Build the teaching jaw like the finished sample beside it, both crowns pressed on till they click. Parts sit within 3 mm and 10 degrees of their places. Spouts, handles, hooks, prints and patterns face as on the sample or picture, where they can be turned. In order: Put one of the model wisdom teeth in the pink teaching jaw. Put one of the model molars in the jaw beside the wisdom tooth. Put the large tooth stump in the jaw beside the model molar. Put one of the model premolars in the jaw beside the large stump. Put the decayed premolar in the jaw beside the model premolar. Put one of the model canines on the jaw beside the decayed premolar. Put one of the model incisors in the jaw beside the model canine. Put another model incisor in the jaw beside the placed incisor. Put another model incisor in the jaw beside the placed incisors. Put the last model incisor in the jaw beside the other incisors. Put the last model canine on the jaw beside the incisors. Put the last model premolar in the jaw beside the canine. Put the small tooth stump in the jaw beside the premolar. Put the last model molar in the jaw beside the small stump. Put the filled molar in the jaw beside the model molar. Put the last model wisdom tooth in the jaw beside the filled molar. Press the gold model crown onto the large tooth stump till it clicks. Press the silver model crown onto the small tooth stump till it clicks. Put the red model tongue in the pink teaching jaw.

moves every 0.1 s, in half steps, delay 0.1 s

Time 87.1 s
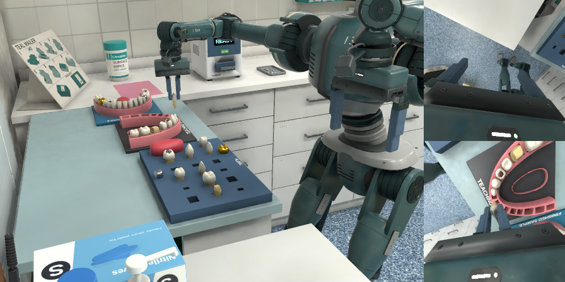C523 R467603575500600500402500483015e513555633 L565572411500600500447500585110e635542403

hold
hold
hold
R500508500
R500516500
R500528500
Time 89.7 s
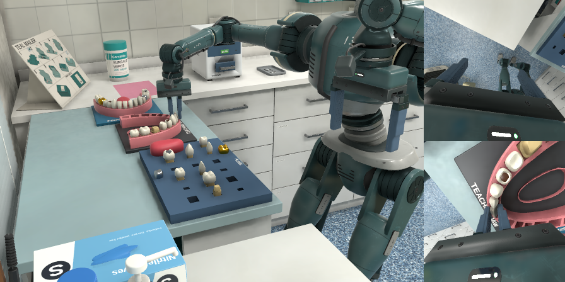C523 R467620575500600500402500482015e513557633 L565572411500600500447500585110e635542403

hold
hold
hold
hold
R500496500
R500488500
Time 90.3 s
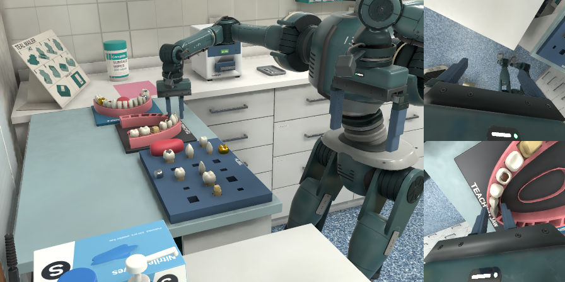C523 R467620575500600500402500482028e513557633 L565572411500600500447500585110e635542403

R500468500
R501448497
R504446486
R510462472
R514480447500498500500
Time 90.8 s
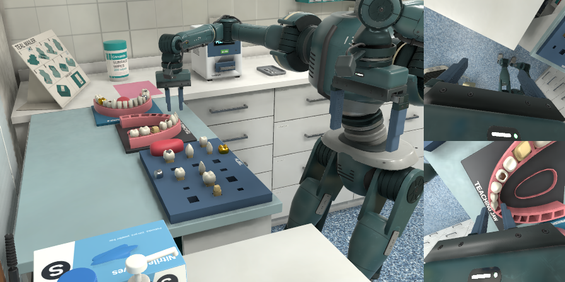C523 R467611574499600500402499482028e513556633 L565572411500600500447500585110e635542403

R518494426500496500500
R526500406500494500500
R530500392499494498500e447474433
R531500387499494498500
R529498388500494500500
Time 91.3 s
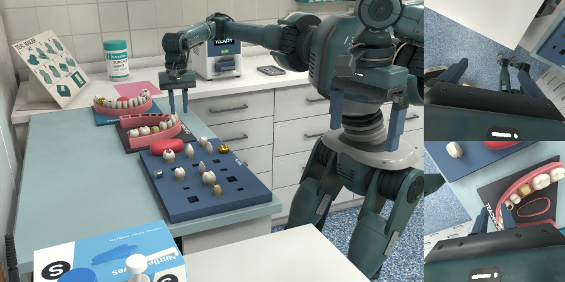C523 R472609557499600500402499479028e503552622 L565572411500600500447500585110e635542403

R532500389500492500500
R531500387500494500500
R531502387500494500500
R529500388498494501500e472486395
R532500389498492501500e480486393
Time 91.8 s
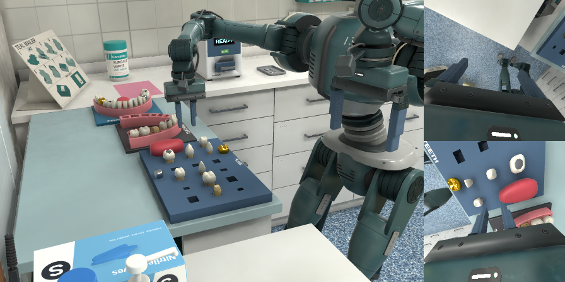C523 R480609524500600501404500473028e490547598 L565572411500600500447500585110e635542403

R530500390498494501500e487488390
R530502392499494498500
R528502398499494498500
R523508414498494501500
R519516435
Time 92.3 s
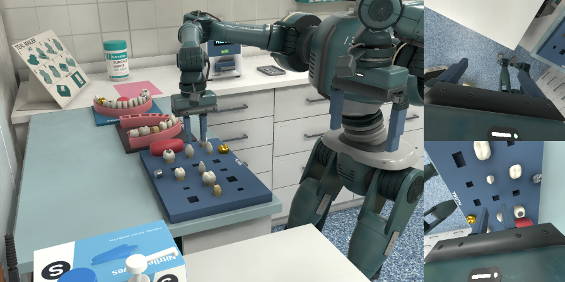C523 R488609496501600501405501467028e488545570 L565572411500600500447500585110e635542403

R512520459
R505520479
R501518493
R501514497500498500500
R500510500
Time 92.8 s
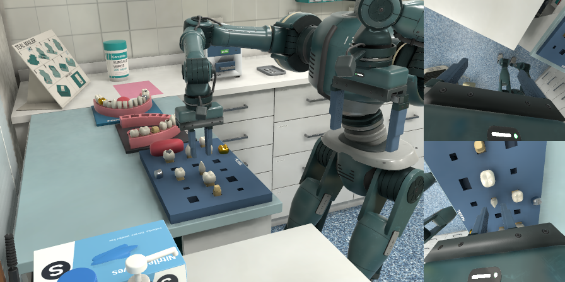C523 R491614485500600500406500466028e488548559 L565572411500600500447500585110e635542403

hold
hold
hold
R500506500
R500516500
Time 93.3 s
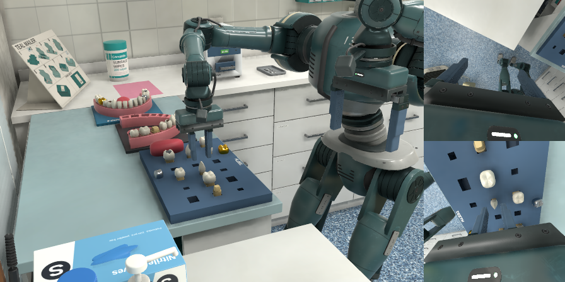C523 R491615485500600500406500465028e488549559 L565572411500600500447500585110e635542403

R501532502
R500540500
R500536500
R500524500
hold
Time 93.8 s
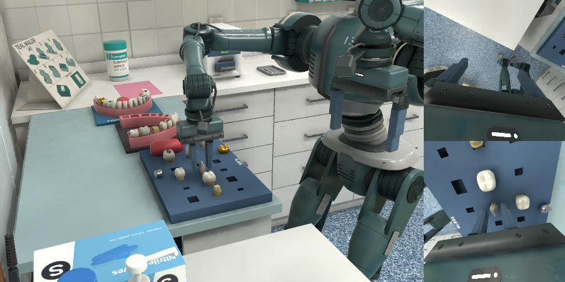C523 R491623486500600500406500465028e488552559 L565572411500600500447500585110e635542403

hold
R500500500
hold
R500500500500502500472
hold
R500500500500500500500
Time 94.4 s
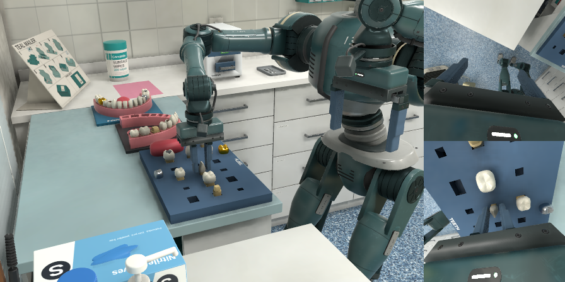C523 R491624485500600500406500466023e488553558 L565572411500600500447500585110e635542403

hold
hold
R500494500
R500484500
R500458500
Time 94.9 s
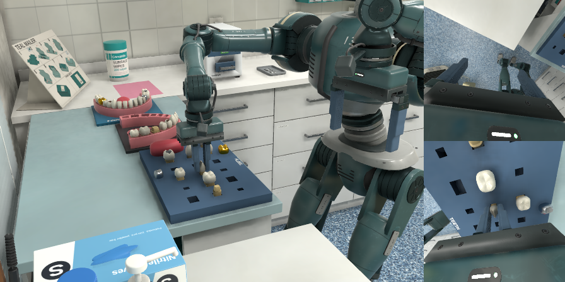C523 R491623486500600500406500466016e488553559 L565572411500600500447500585110e635542403

R501436502
R498420505
R496416514e503456519
R491430533500498500500e501462538
R484452554500496500500e498472558
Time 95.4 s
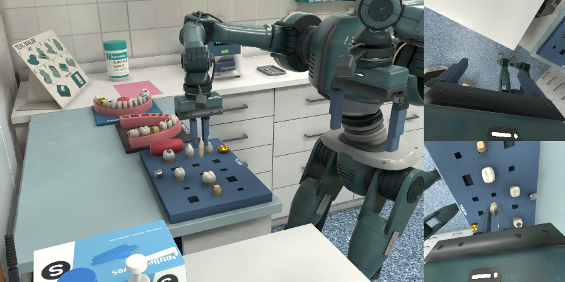C523 R490605488499600500406499465016e489545561 L565572411500600500447500585110e635542403

R478478581502496499500
R474492597501496497500
R469500606500494500500
R467500610500494500500
R468500611502494499500
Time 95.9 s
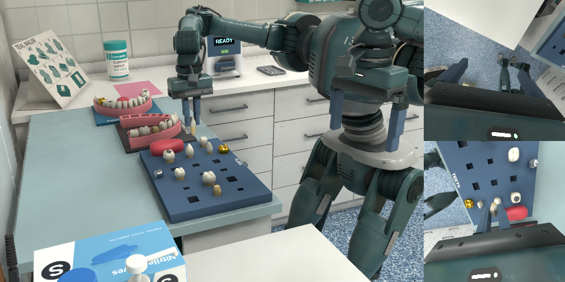C523 R484600511499600499408499461016e488543583 L565572411500600500447500585110e635542403

R468500611502494499500
R469500613502494499500
R470500610500494500500
R470500610500494500500e544512588
R470500610500494500500
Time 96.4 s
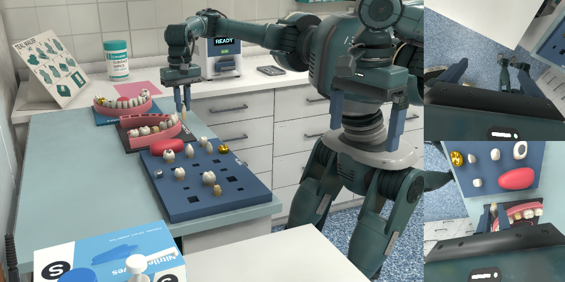C523 R476600540500600499410500456016e495547610 L565572411500600500447500585110e635542403

R470500610500494500500
R470500610503494501500
R469500606503494501500
R472500598500494500500
R476504582500496500500
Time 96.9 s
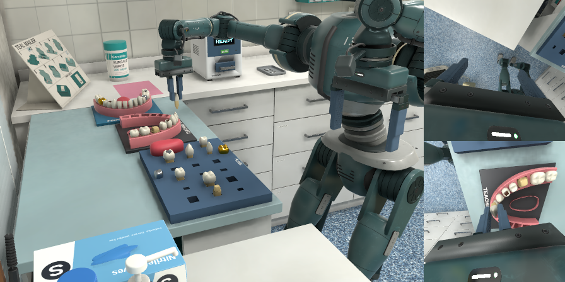C523 R468600568500600500413500451016e508553629 L565572411500600500447500585110e635542403

R483506560501496502500
R490508535
R494510517
R498512505
R500510500
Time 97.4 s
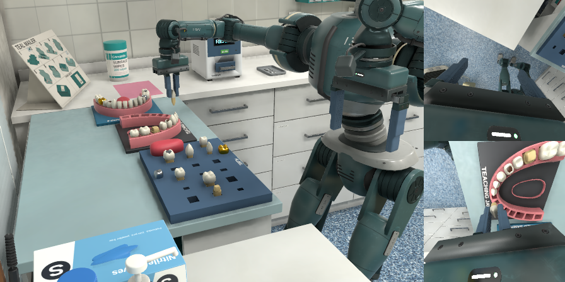C523 R465602580499600500414499449016e515557635 L565572411500600500447500585110e635542403

hold
R500502500
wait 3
R499508498
R499516498
R500528500
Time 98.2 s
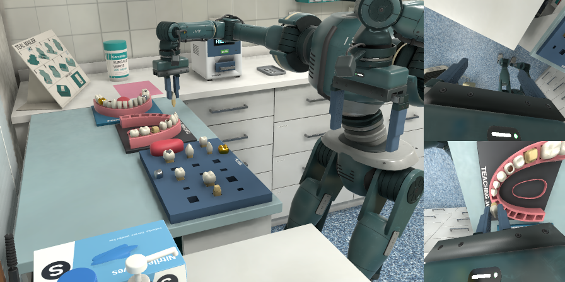C523 R465604580499600500414499449016e515557635 L565572411500600500447500585110e635542403

R500538500
R498546501
R498546501
R500542500
R501536502
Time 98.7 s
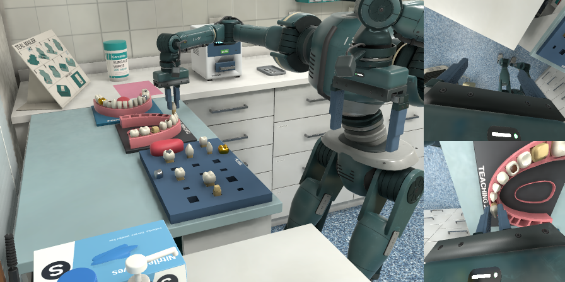C523 R465614580500600500414500449016e515558635 L565572411500600500447500585110e635542403

R500528500
R501526502
R500522500
R500516500
hold
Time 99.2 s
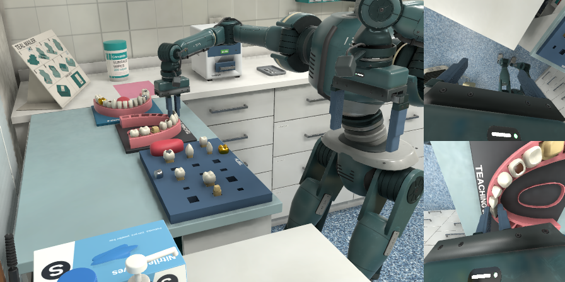C523 R465620580499600499414499449016e515559635 L565572411500600500447500585110e635542403

hold
R501508502
R501504502
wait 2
R500500500500500500500
hold
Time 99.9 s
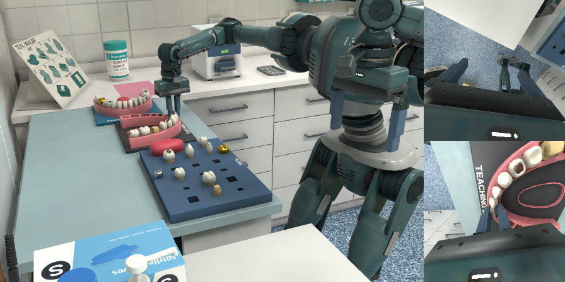C523 R465620580499600499414499449016e515559635 L565572411500600500447500585110e635542403

hold
hold
R500500500500500500510
R500500500500500500509
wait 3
R500494500
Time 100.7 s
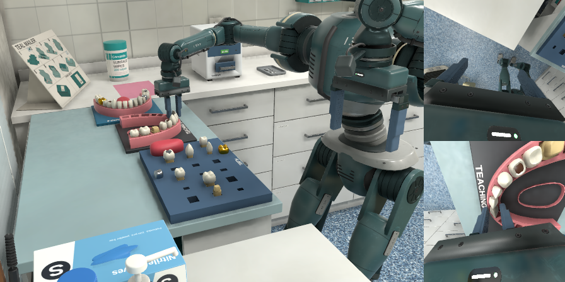C523 R465620580499600499414499449025e515559635 L565572411500600500447500585110e635542403

R500486500502500499500
R502466499
R503448496
R507448487
R512464473499502498500
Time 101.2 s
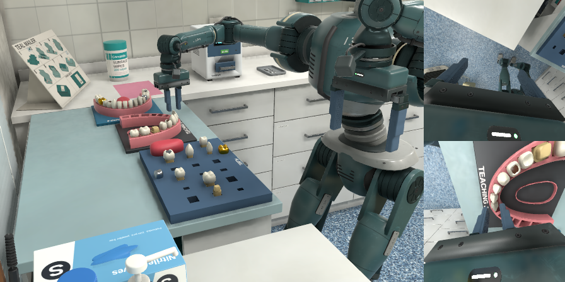C523 R465612579499600500414500449025e515558635 L565572411500600500447500585110e635542403

R524482448499504498500
R536492428500506500500
R544498410500508500500
R548500400500508500500
R552502396500508500500e451482445
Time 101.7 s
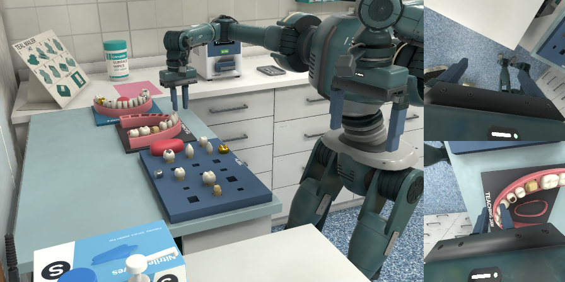C523 R473609562500600500411500454025e509556630 L565572411500600500447500585110e635542403

R554502395500508500500e450476434
R553500393499510498500
R551500394499510498500
R550500397500508500500
R549502402500508500500
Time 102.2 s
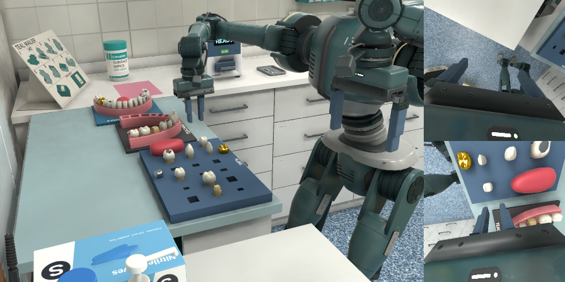C523 R487609535500600500408500461025e496551611 L565572411500600500447500585110e635542403

R541508418499508498500e473490421
R532516434497506499500e482492434
R519520460498504501500
R509520479
R502518492
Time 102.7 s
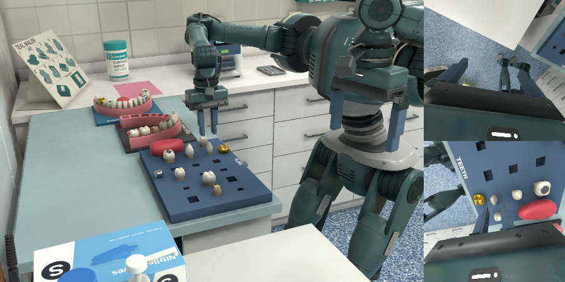C523 R495612518500600500406500466025e489549592 L565572411500600500447500585110e635542403

R499514498
R500510500
hold
hold
hold
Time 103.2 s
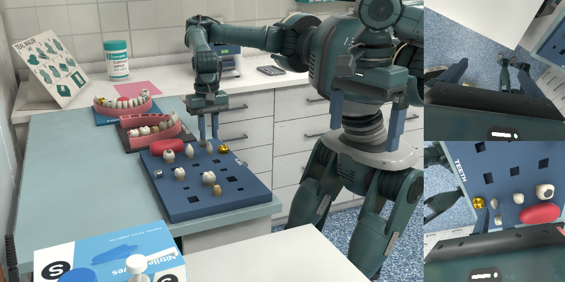C523 R496615517500600500406500466025e488551591 L565572411500600500447500585110e635542403

R501506502
R501516502
R500532500
R500540500
R500536500
R500522500
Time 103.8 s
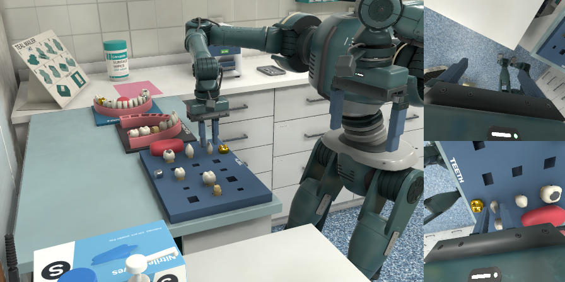C523 R496621517500600500406500466025e488553590 L565572411500600500447500585110e635542403

R500510500
hold
hold
hold
R500500500500500500476
hold
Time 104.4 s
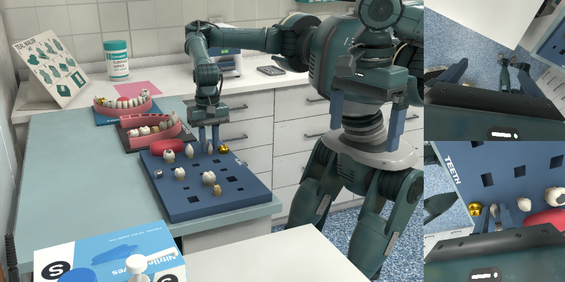C523 R496624517500600500406500466025e488555590 L565572411500600500447500585110e635542403

hold
hold
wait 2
R500496500
R500490500
R500470500
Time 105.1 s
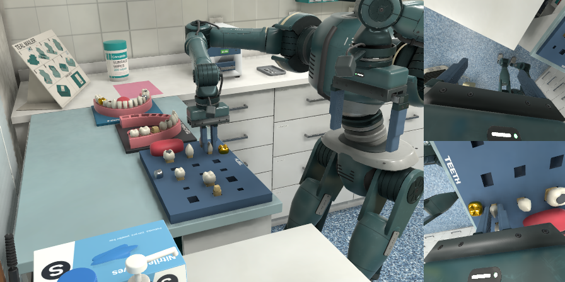C523 R496623517500600500406500466015e488555590 L565572411500600500447500585110e635542403

R500446500
R498424501500498500500
R498416508
R489422522500496500500
R478442542500492500500e515478544
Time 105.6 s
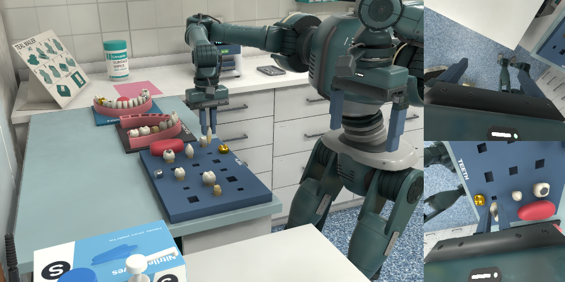C523 R496611517500600500406500465015e489549592 L565572411500600500447500585110e635542403

R467466564502486499500e520490562
R457486583502482499500
R450498596500478500500
R447502602500478500500
R446502605500478500500
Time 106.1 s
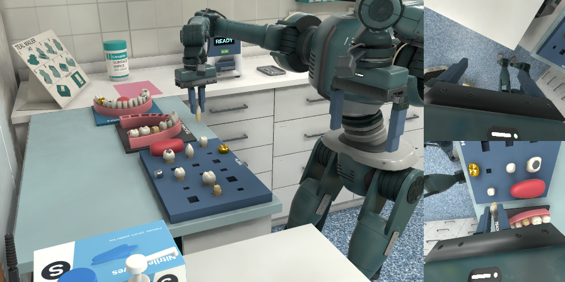C523 R488600533500600500411500455015e495548609 L565572411500600500447500585110e635542403

R447500602500478500500
R445500603501478502500
R447500602501478502500
R449500601500478500500
R448500597500478500500
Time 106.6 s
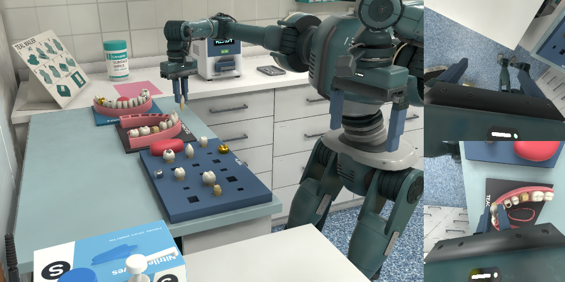C523 R473600562500600500423500436015e507554628 L565572411500600500447500585110e635542403

R456502586503480501500
R466504567503484501500
R477506545501490502500
R488510523
R494512510500498500500
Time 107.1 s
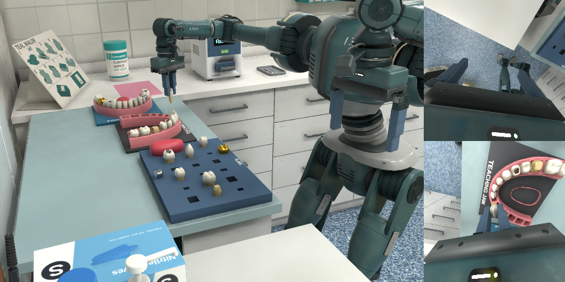C523 R462601582500600500433500425015e514557635 L565572411500600500447500585110e635542403

R497510504
R500506500
R500504500
hold
hold
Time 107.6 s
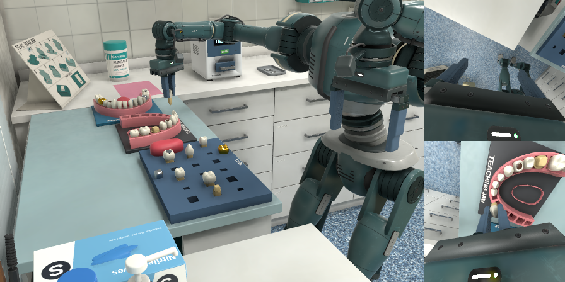C523 R462603584500600500434500425015e515557635 L565572411500600500447500585110e635542403

hold
R499508498
R499516498
R500530500
R500538500
R500546500
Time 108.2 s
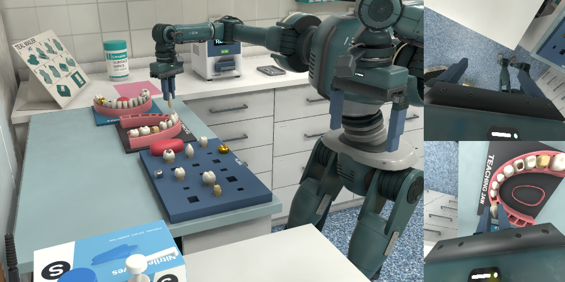C523 R461607583500600500434500425015e515558635 L565572411500600500447500585110e635542403

R500546500
R500542500
R500536500
R500528500
R500526500
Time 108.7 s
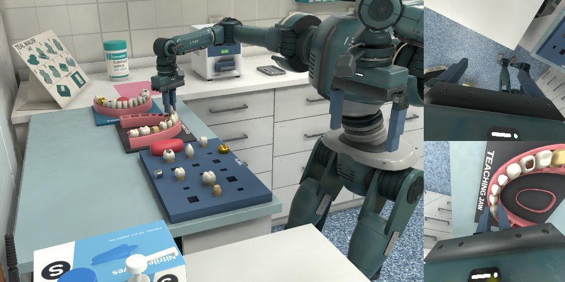C523 R462617584500600500434500425015e515559635 L565572411500600500447500585110e635542403

R500522500
R500516500
R500512500
R500512500500500500500
R500508500
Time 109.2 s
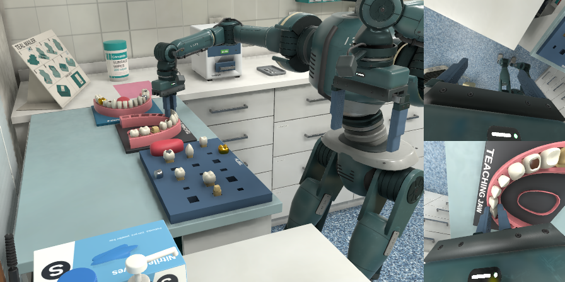C523 R462621583500600500434500425015e515559635 L565572411500600500447500585110e635542403

R500504500
R500502500
hold
hold
R500502500500500500518
R500500500
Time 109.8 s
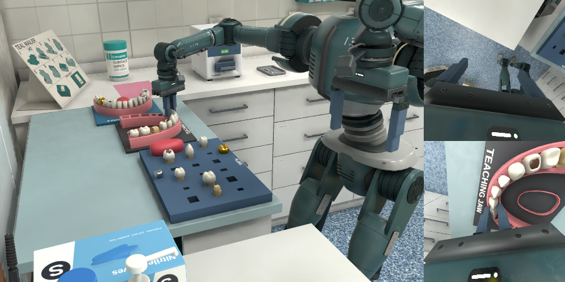C523 R462621583500600500434500425016e515559635 L565572411500600500447500585110e635542403

hold
R500496500
R500492500
R500486500
R499468498
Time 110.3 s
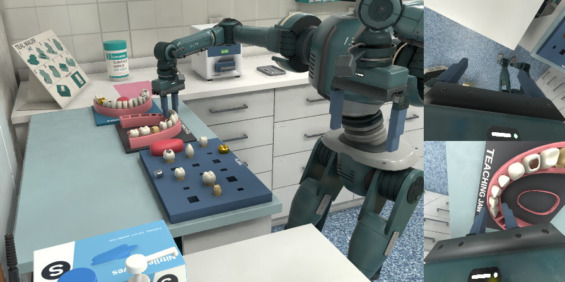C523 R462620584500600500434500425033e515559635 L565572411500600500447500585110e635542403

R500450496
R504450486500502500500
R509462475500504500500
R513478454500510500500
R520492432500514500500
